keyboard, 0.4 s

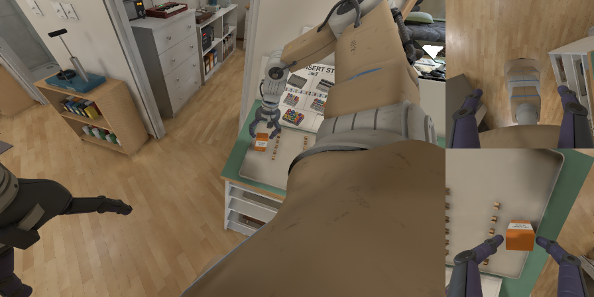R 170 520 538, 0 100 1, -99 0 13, 56, tips 0 -36 146, 0 36 147. L -218 299 69, 0 100 0, 64 0 77, 126, tips 0 75 146, 0 -74 147. Base. Head -50 48. Camera 609, 0 75 67, 100 0 0

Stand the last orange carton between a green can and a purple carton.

R> x27 thumb 0 8 -2 index 0 -11 -3
